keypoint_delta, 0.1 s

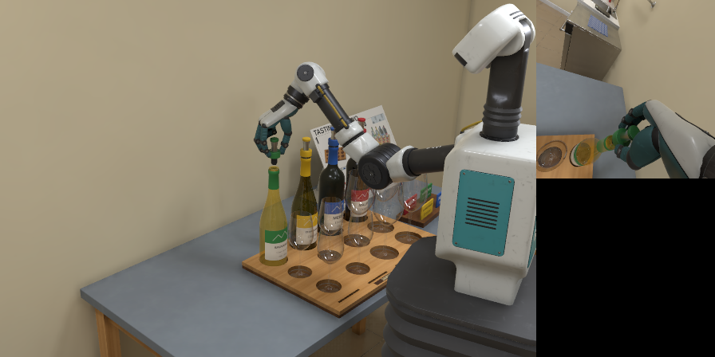R 18 628 1678, 0 100 0, -96 0 -26, 24, tips 15 26 124, 24 64 126, 5 65 125, -10 43 56, -22 42 51. Base. Camera 989, 0 39 92, 100 0 0

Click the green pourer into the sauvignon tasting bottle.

R500509500485499496514499503t505538483i496477491m500482492r500500500l501499501 B500500500
